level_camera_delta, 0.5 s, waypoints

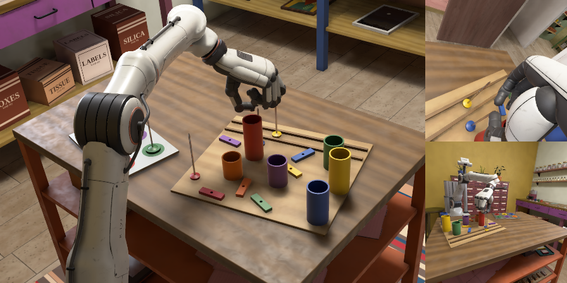R 40 789 1245, 8 100 -1, 100 -8 0, 3, tips 24 49 154, 25 85 157, 9 62 105, -14 57 94, -30 55 85. Base. Camera 902, -6 57 82, 100 10 0

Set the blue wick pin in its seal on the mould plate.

R500519500500500500499t500499501i500500500m500500500r500500500l500500500 B500500500
